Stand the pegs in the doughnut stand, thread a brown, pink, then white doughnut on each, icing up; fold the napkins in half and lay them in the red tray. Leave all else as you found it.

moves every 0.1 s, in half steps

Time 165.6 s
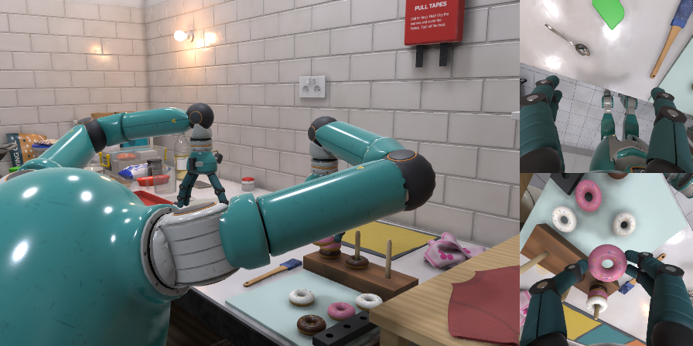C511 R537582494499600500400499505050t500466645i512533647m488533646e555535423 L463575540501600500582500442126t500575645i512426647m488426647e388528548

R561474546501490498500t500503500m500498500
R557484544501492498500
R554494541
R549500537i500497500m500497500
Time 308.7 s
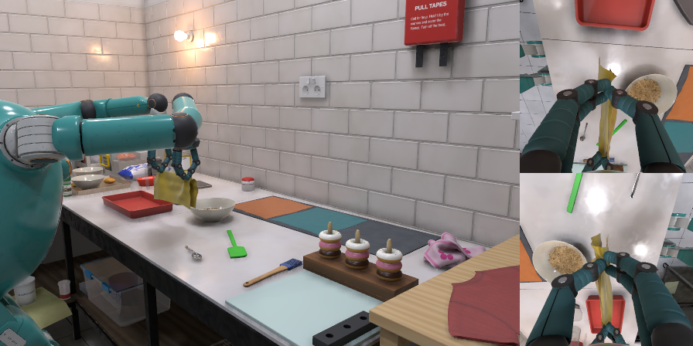C511 R440570617500600500424500435000t500492645i512504646m488505647e448526544 L411569653500600500577500564000t500505645i512498645m488495646e340519677

hold
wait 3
B501503500
B502509500
B503515500
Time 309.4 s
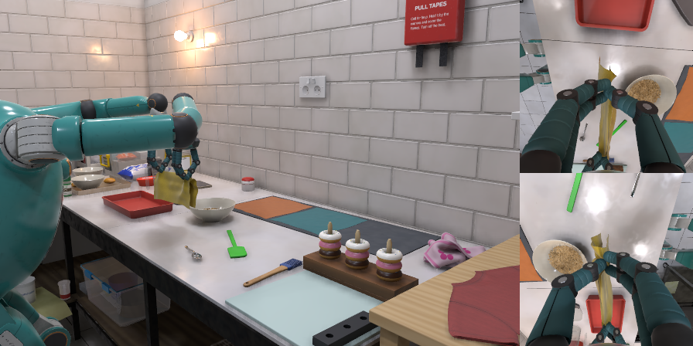C511 R439570618500600500424500435000t500492645i512504646m488505647e447526545 L411569654500600500577500563000t500505645i512498645m488495646e340519679

B504521500
B505525500
B505529499
B506532499
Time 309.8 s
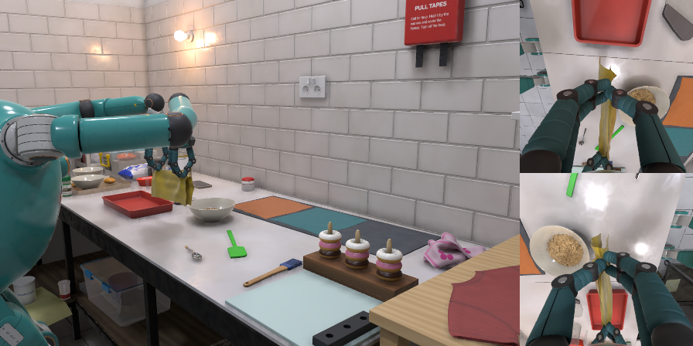C511 R434570628500600500424500435000t500492645i512504646m488505647e442526555 L406569664500600500577500563000t500505645i512498645m488495646e335519688

B506534499
B507536500
B507536500
B507536500
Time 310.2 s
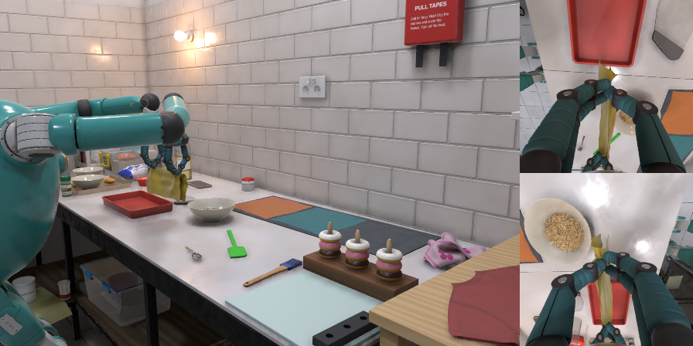C511 R427570641500600500424500435000t500492645i512504646m488505647e435526568 L398569677500600500577500563000t500505645i512498645m488495646e328519702

B507534499
B506532499
B505529500
B505525500
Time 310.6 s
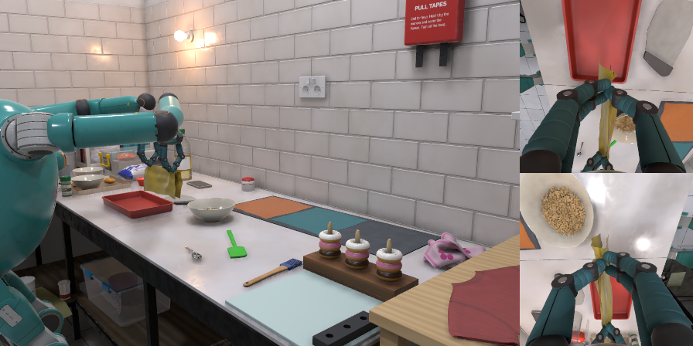C511 R420570654500600500424500435000t500492645i512504646m488505647e428526581 L392569690500600500577500563000t500505645i512498645m488495646e321519714

B504520500
B503515500
B502510500
hold
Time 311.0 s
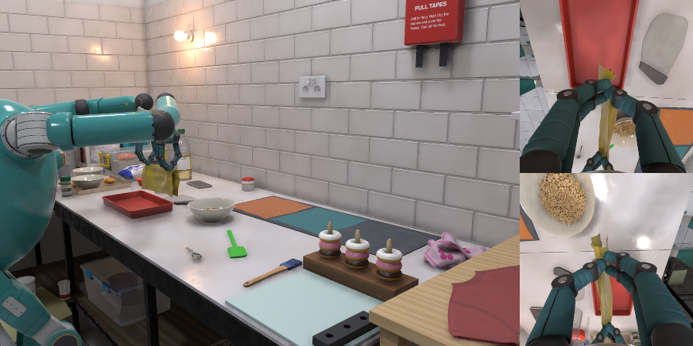C511 R417570660500600500424500435000t500492645i512504646m488505647e425526587 L389569697500600500577500563000t500505645i512498645m488495646e318519721

hold
hold
hold
hold
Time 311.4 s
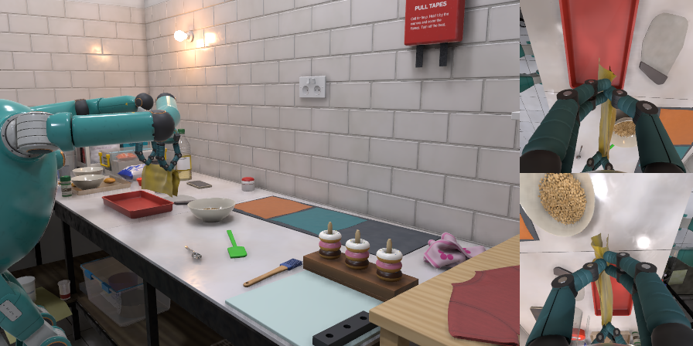C511 R417570660500600500424500435000t500492645i512504646m488505647e425526587 L389569696500600500578500563000t500505645i512498645m488495646e318519721

hold
hold
hold
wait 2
R492500504 L493500502
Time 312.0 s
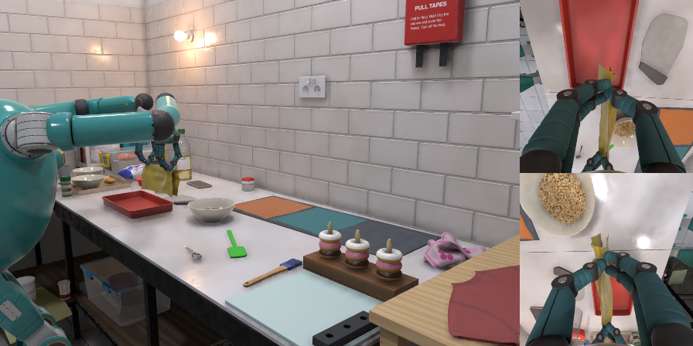C511 R417570660500600500424500435000t500492645i512504646m488505647e425526587 L389569696500600500577500563000t500505645i512498645m488495646e318519721

R485500506 L485500506
R478500508 L478500509
R475500511 L475500511
R470500513 L471500511
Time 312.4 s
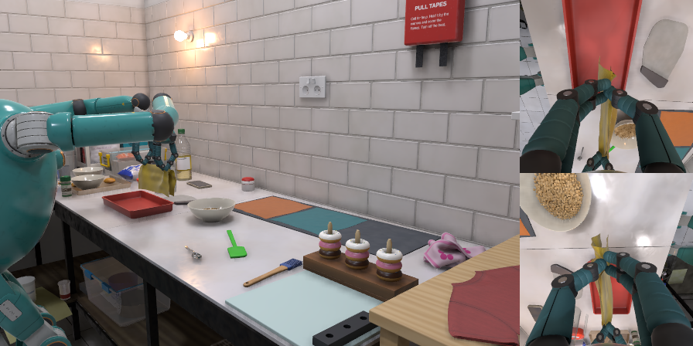C511 R413570662500600500424500435000t500492645i512504646m488505647e424526589 L384569698500600500578500563000t500505645i512498645m488495646e314519723

R466500514 L466500514
R461500514 L461500514500498500500
R461500516 L459500516
R461500516 L459500516
